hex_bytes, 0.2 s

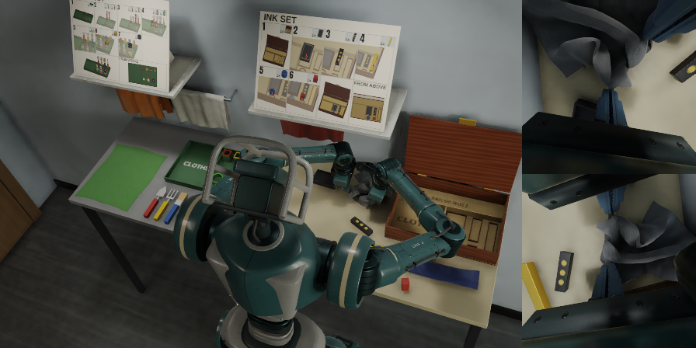R 174 1455 1113, -18 96 21, 42 -11 90, 2. L 90 1467 1182, 5 99 11, -39 12 -91, 3. Base. Camera 1512, -11 75 65, 99 15 0

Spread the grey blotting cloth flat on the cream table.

83A8127297327C57F5FFF7D181971A8C37FE801F57800800800
